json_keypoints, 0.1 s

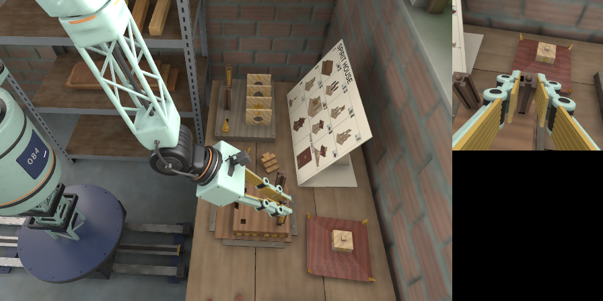R 916 -182 169, 75 0 -66, 0 -100 0, 23. Camera 812 -578 941, -5 59 -81, 100 6 -2
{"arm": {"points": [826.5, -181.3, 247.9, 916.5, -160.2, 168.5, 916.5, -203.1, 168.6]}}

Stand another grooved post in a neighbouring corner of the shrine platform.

{"arm": {"points": [826.6, -181.4, 240.1, 916.5, -171.6, 160.5, 916.5, -191.7, 160.6]}}
